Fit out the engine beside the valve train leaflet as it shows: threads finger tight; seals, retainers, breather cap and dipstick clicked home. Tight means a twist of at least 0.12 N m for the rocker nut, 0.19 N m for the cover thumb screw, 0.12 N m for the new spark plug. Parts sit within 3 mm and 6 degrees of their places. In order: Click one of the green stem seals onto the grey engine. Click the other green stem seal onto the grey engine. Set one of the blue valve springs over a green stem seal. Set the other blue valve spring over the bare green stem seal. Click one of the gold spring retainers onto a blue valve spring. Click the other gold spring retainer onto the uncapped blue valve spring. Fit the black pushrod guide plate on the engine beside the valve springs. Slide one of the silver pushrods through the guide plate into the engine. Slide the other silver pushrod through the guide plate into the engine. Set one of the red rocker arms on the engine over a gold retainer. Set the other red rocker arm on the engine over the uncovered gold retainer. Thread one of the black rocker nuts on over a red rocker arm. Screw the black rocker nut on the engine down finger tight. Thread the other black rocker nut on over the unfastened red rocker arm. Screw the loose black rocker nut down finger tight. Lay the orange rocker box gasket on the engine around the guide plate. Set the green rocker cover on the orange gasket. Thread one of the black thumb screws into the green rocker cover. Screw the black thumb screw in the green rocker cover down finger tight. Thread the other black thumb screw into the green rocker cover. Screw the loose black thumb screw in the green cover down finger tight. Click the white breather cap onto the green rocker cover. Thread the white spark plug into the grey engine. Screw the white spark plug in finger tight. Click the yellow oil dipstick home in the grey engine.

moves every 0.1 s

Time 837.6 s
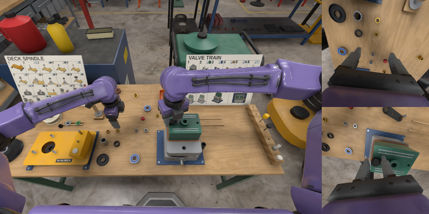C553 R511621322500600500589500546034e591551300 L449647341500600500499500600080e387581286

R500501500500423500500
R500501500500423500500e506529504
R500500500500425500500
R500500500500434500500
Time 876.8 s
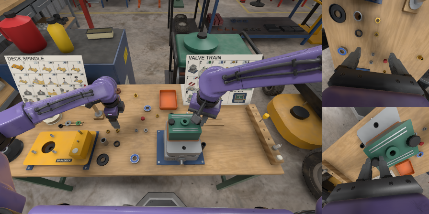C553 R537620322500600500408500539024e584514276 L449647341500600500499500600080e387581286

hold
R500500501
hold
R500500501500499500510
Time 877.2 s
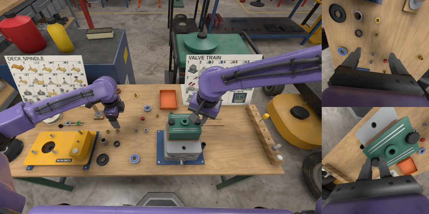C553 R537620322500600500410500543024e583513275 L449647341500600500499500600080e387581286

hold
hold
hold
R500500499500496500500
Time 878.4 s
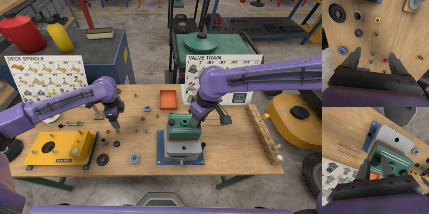C553 R537621322500600500428500431034e599526281 L449647341500600500499500600080e387581286

R500500501500423500500e522530509
R501500501500423500500
R500500500501423500500e517528507
R500500500501423500500
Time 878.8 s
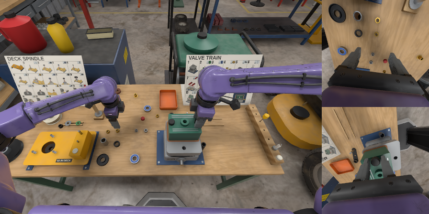C553 R537621322500600500503500400034e605535283 L449647341500600500499500600080e387581286

R500500500501423500500e514527505
R500500500500423500500
R500500500500423500500
R500500500500423500500e510523504
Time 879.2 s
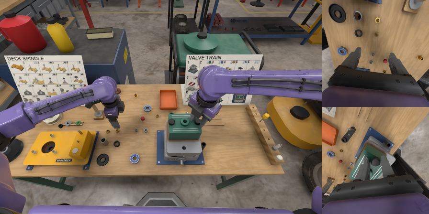C553 R537620323500600500576500435034e609543285 L449647341500600500499500600080e387581286

R500500500500423500500
R501500500500423500500e508524504
R501500500500422500500
R501500500500422500500
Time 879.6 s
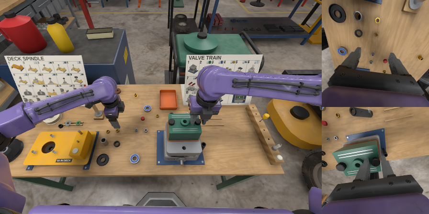C553 R537620323500600500599500513034e611550286 L449647341500600500499500600080e387581286

R500500500500423500500e507522502
R500500500500423500500
R500500500500423500500
R500500500500424501500
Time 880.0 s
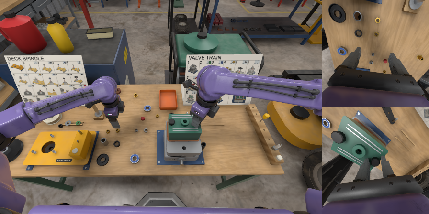C553 R537620323500600500557500582034e613556287 L449647341500600500499500600080e387581286

R500500500500434501500
R500500500500447500500e503515501
R500500500500467500500
R500501499500482500500
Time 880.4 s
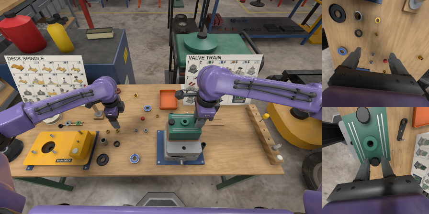C553 R537620323500600500497500600034e613561287 L449647341500600500499500600080e387581286

hold
R500500500500498500466
hold
hold
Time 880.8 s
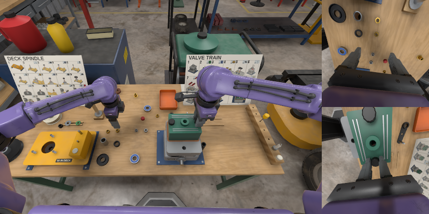C553 R537621322500600500491500600024e614561288 L449647341500600500499500600080e387581286

hold
R500499500500502500500
R500500500500508500500
R500500500500518500500
R500500500500536500500
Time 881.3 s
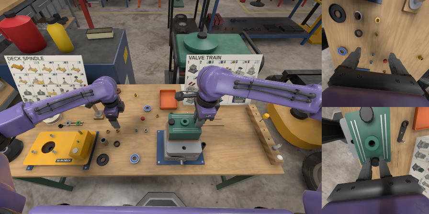C553 R537621322500600500498500600024e614561287 L449647341500600500499500600080e387581286

R500500500500553500500
R500500500500565500500e498485498
R500500500500571500500
R500500500500573500500
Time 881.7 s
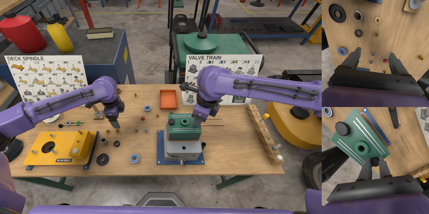C553 R537621323500600500556500583024e613556287 L449647341500600500499500600080e387581286

R500500500500574500500e496482498
R500500500500574500500
R500500500500574500500
R500500500500574500500e493482498
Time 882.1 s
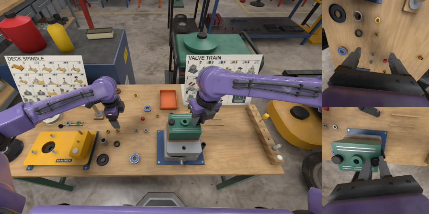C553 R537621323500600500599500517024e612550286 L449647341500600500499500600080e387581286

R500500500500574500500
R499500500500574500500
R499500500500574500500e491479497
R499500500500574500500
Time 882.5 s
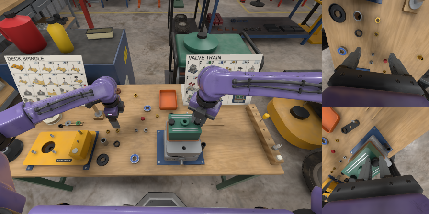C553 R537621323500600500581500441024e609544285 L449647341500600500499500600080e387581286

R499500500500574500500
R499500500500574500500e488476495
R499500500500575500500
R499500500500575500500e486477495
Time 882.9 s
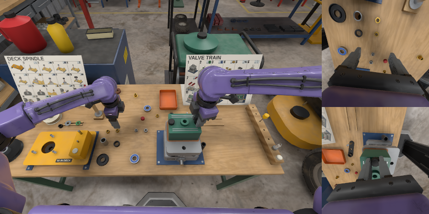C553 R537621323500600500514500401024e606536284 L449647341500600500499500600080e387581286

R499500500500575500500
R499500500500574500500
R499500500500574500500e480473492
R499500500500574500500
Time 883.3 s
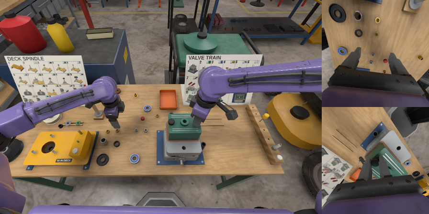C553 R537621323500600500438500421024e600528282 L449647341500600500499500600080e387581286

R499500500500574500500
R499500500500574500500e472473490
R499500500500571500500
R499499501500553500500
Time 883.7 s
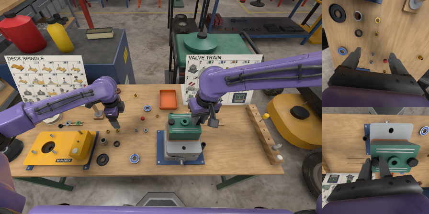C553 R537621322500600500401500488024e592519278 L449647341500600500499500600080e387581286

hold
R499499500
hold
hold
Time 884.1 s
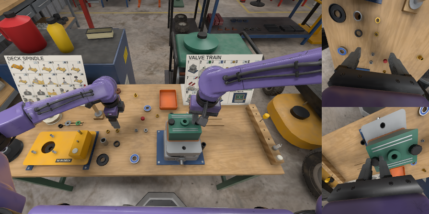C553 R537621323500600500401500514023e588517277 L449647341500600500499500600080e387581286

hold
R499499499500502500511
hold
hold
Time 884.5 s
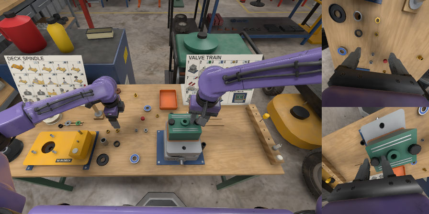C553 R537620322500600500401500515034e588517277 L449647341500600500499500600080e387581286

hold
R501499500
R501491500
R503483500
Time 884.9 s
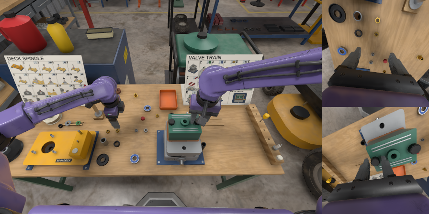C553 R537619322500600500401500516034e588516277 L449647341500600500499500600080e387581286

R510478498500499500500
R521479495500498500503e523498480
R537486492e535503475
R553494489500498500500
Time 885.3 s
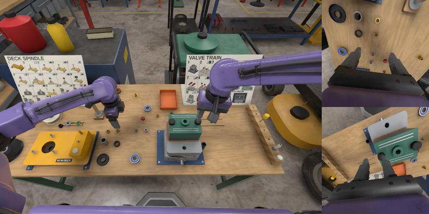C553 R545613321500600500401500514037e595515271 L449647341500600500499500600080e387581286

R564502487500497500500
R569508486500497500500e549518463
R570513485500497500500e548524462
R568516485499497499500e545527462
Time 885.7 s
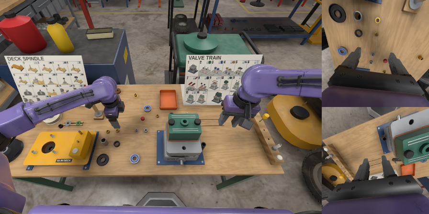C553 R566616317499600501401499511037e610521260 L449647341500600500499500600080e387581286

R558517486499497499500e541532467
R546515488499497499500e550557471
R536513491499497499500e557588475
R532511493e554613476
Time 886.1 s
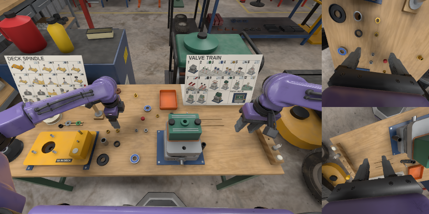C553 R580620314499600500400499508037e626536249 L449647341500600500499500600080e387581286

R534512494500498499500
R539514494e520632475
R542516493501498499500e504615472
R547520491e493589469
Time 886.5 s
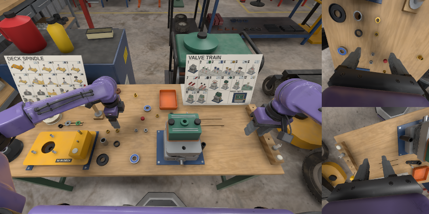C553 R591624312498600500400498505037e635576242 L449647341500600500499500600080e387581286

R556524488500498498500e490559462
R563528486e489540460
R568531484499498498500
R569533484499498498500
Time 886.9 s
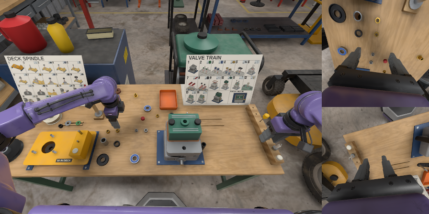C553 R610632308499600501400498503037e632594230 L449647341500600500499500600080e387581286

R568535484499498498500
R565538485499498498500e480536479
R561542486499498499500e481531484
R554543487499497499500e485524488
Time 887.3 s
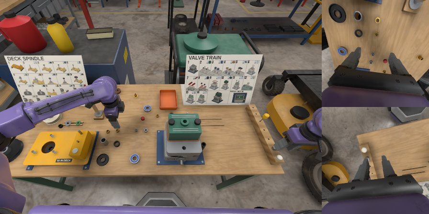C553 R630644304499600500400499500037e626604222 L449647341500600500499500600080e387581286

R542542490
R528537493500498499500
R515528496
R507519498
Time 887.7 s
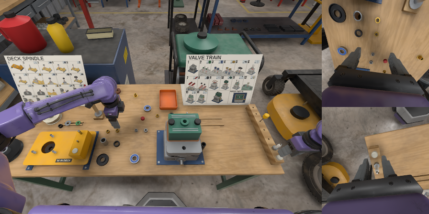C553 R638655302499600500400499498037e623609221 L449647341500600500499500600080e387581286

R503511499
hold
R501503500
hold
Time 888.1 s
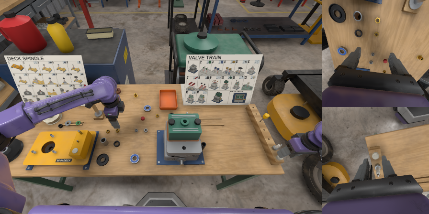C553 R639657302500600500400500498037e622610220 L449647341500600500499500600080e387581286

hold
hold
R499508499
R499516498e500498497
R499523498
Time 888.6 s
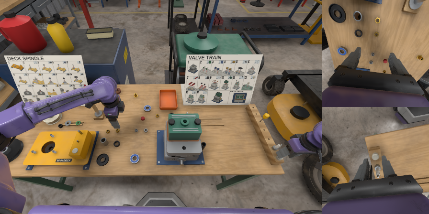C553 R639659302500600500400500498037e622611220 L449647341500600500499500600080e387581286

R500524499
R500520499
R500513500
R499507500
